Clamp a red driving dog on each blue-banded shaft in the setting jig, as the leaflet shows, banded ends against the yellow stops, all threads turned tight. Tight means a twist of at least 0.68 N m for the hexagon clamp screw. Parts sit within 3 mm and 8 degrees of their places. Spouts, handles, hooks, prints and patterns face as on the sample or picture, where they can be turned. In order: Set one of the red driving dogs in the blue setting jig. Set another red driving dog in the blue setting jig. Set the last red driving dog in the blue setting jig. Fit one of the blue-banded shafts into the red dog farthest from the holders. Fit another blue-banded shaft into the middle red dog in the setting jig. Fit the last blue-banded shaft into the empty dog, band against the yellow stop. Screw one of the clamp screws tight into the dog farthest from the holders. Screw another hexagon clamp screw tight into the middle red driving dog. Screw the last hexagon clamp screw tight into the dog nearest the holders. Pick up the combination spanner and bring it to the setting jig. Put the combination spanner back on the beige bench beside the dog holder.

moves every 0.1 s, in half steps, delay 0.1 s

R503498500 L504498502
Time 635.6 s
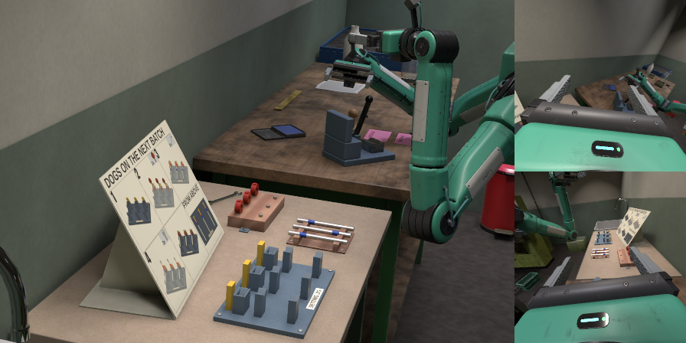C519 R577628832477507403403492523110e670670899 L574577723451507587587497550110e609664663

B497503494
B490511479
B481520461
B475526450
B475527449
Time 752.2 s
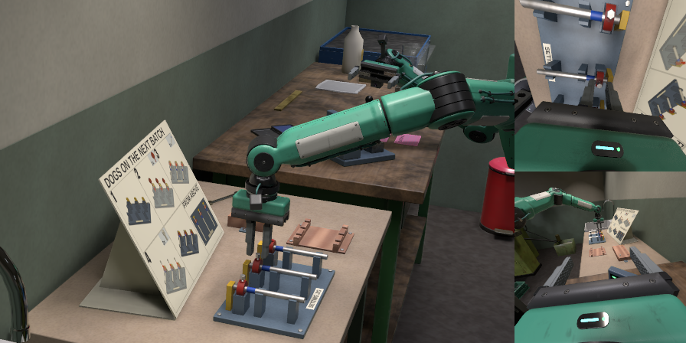C519 R594628838460507409408492539110e698670887 L514681638499600500403499524021e602591640

L504496499500496500500
hold
hold
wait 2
L507496502
hold
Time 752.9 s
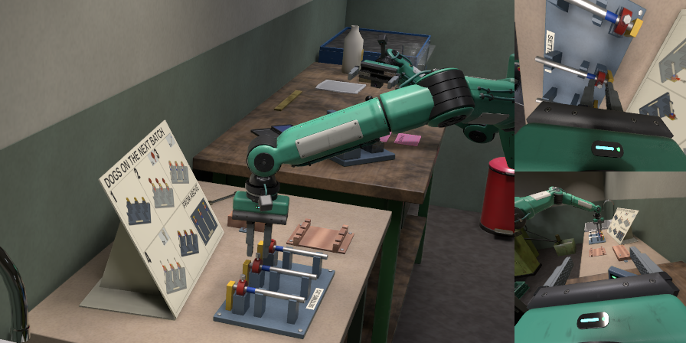C519 R594628838460507409408492539110e698670887 L514681638499600500401500512021e602591640

hold
hold
L504496502500500500486
hold
hold
hold
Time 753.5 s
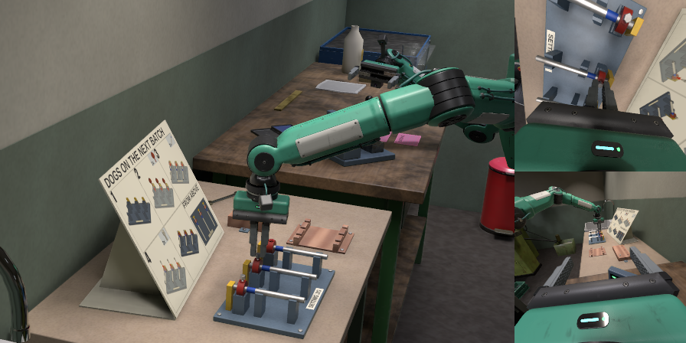C519 R594628838460507409408492539110e698670887 L515681639500600500401500513009e602591640

L504496499500508500500
L504496499500546500497
L506496501500588500500
L506496501498610501500
L504496499500614503500
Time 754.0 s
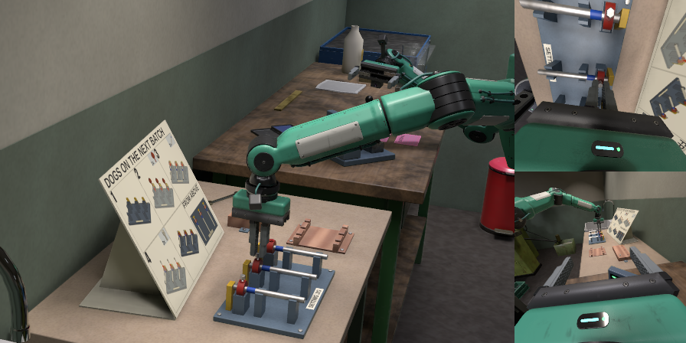C519 R594628838460507409408492539110e698670887 L515681639500600500410500544008e602593639

L504496499500614503500
L503496500498614501500
L503496500498614501500
L503496500498614501500
L503496500500614503500
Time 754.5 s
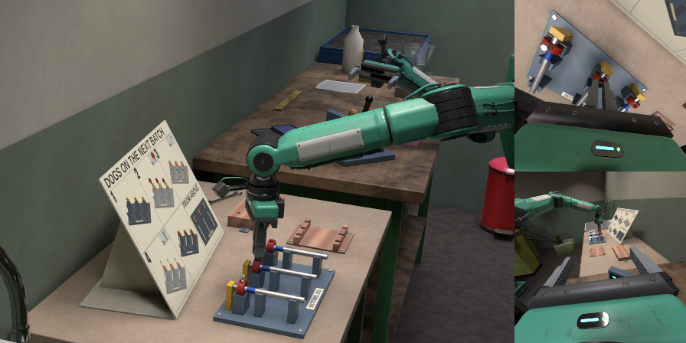C519 R594628838460507409408492539110e698670887 L515681639500600500492500600008e604598636

L503496500500614503500
L503496500500614503500
L504496502500614503500
L504496502500614503500
L504494502500614503500
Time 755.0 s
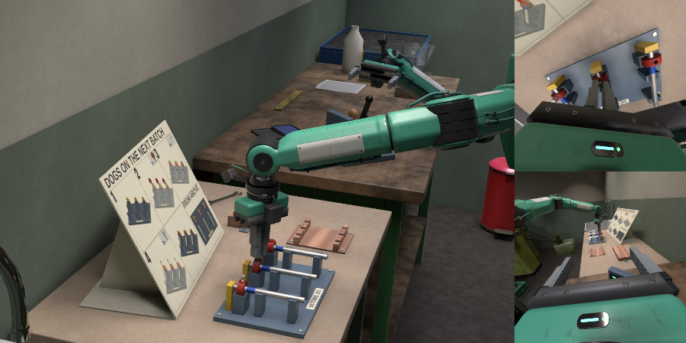C519 R594628838460507409408492539110e698670887 L515681638500600500582500557008e605602635

L504494502500614503500
L504496502500614503500
L504496502500614500500
L504496502500614500500
L503496500501614502500
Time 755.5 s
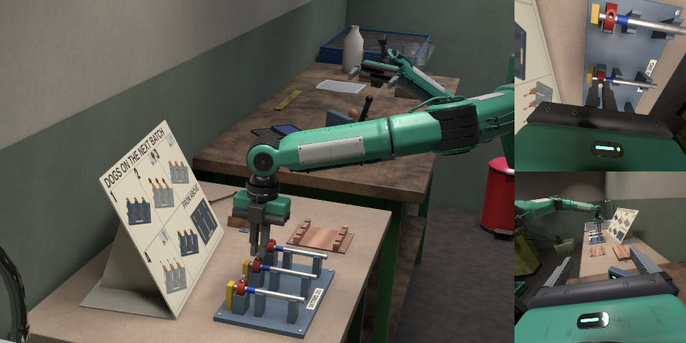C519 R594628838460507409408492539110e698670887 L515681639500600499591500458008e606605634

L504494502500608503500
L506494501500570503500
L506494501501528502513
L506496501501500502500
L506498501501480502500
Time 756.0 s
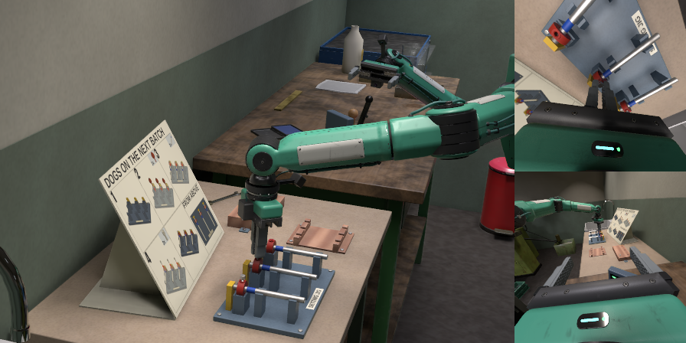C519 R594628838460507409408492539110e698670887 L514681638500600500539500408008e606606634

L505496503500442500500
L505496503500408500500
L506496501501390502500
L506494501501386502500
L507496499500388500500e495492504
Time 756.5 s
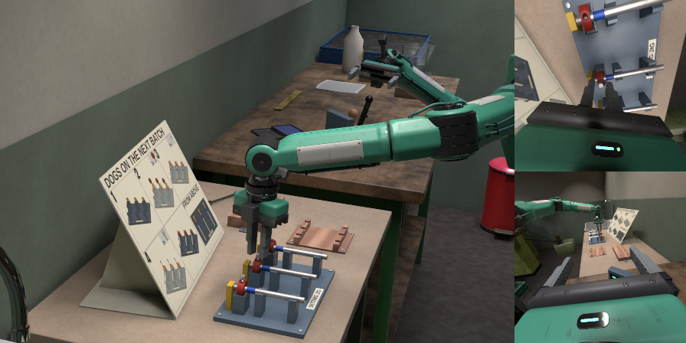C519 R594628838460507409408492539110e698670887 L514681639500600500584500445021e606606634

L507498499502388499500
L506496501501388502500
L507496502501388502500
L508496501500388500500
L506496501502386499500
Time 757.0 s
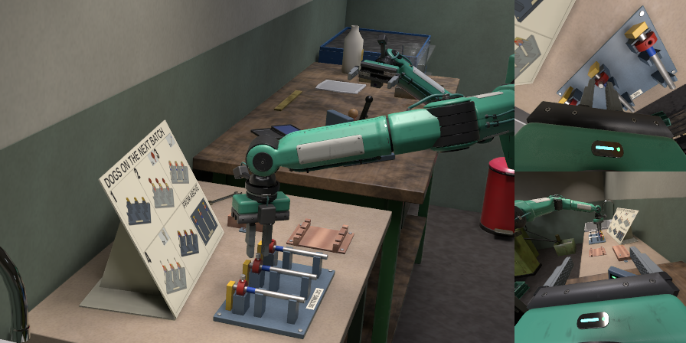C519 R594628838460507409408492539110e698670887 L514681639499600500590501543021e605602635

L506496501502386499500
L506498501500388500500
L507496499500388500500
L508496501500388500500
L506496501500388500500
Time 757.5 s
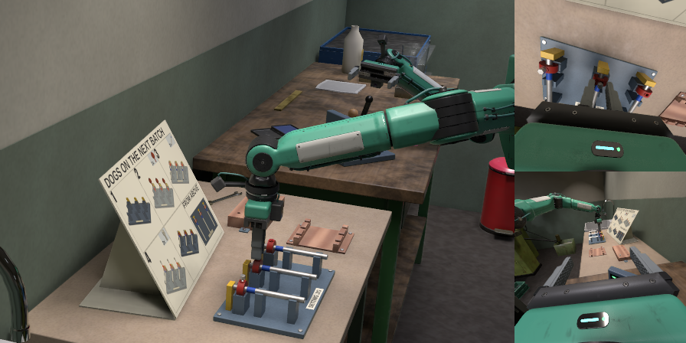C519 R594628838460507409408492539110e698670887 L514681639500600500509500600021e604599636

L506498501500388500500
L504496502500386500500
L506496501502386499500
L506496501503388500500
L506496501500396500500
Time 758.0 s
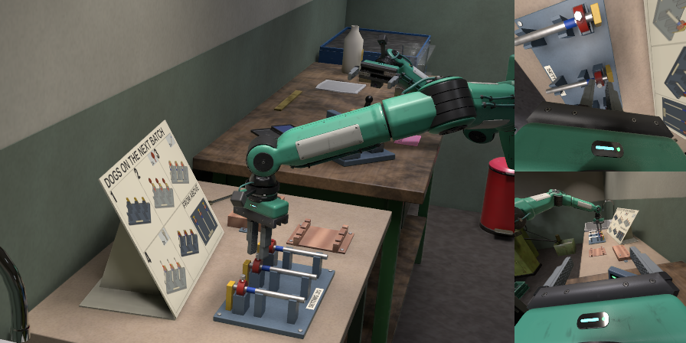C519 R594628838460507409408492539110e698670887 L514681639500600500419500559021e603594638

L506496501500434500500
L506496501500474500500
hold
hold
L504496502500472500500
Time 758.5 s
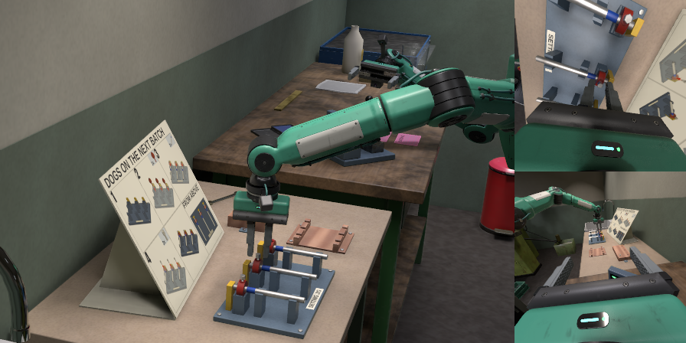C519 R594628838460507409408492539110e698670887 L515681639500600500401500512021e602591640

L504496502500446500486
L504496502500458500500
hold
L506496501500498500500
L506496501500508500500
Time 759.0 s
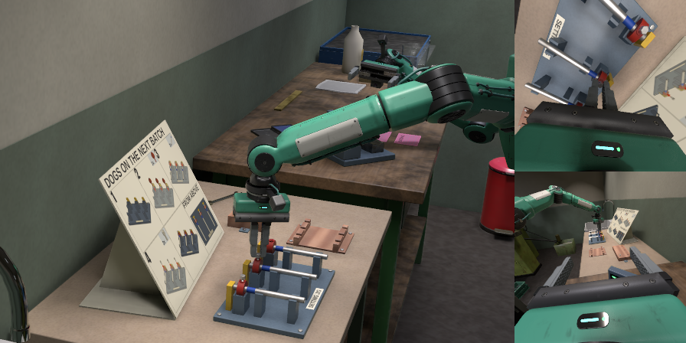C519 R594628838460507409408492539110e698670887 L515681639500600500401500486009e601589641

L506496501500544500497
L503496500500584500500
L503496500498606501500
L506496501500610503500
L506496501500610503500
